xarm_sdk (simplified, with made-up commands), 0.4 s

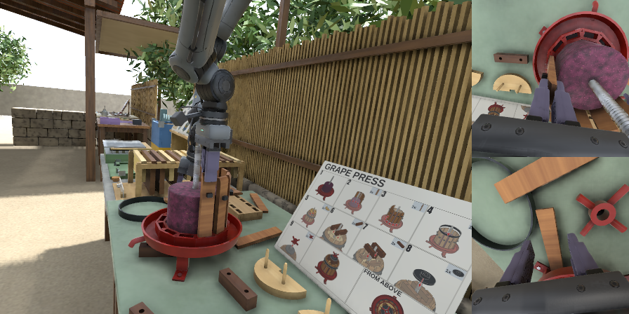R 249 -210 91, 20 -1 -98, -98 3 -20, 53. L 191 71 234, 0 0 -100, 34 -94 0, 11. Base. Camera 228 695 396, -15 -97 -18, -99 14 9
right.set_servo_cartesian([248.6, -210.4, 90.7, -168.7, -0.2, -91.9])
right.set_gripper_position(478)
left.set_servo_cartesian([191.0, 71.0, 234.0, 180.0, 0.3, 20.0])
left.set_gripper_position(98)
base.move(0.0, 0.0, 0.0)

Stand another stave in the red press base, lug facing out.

right.set_servo_cartesian([248.6, -210.3, 90.8, -168.7, -0.2, -91.9])
left.set_servo_cartesian([191.1, 71.0, 224.4, 179.9, 0.3, 20.0])
left.set_gripper_position(0)
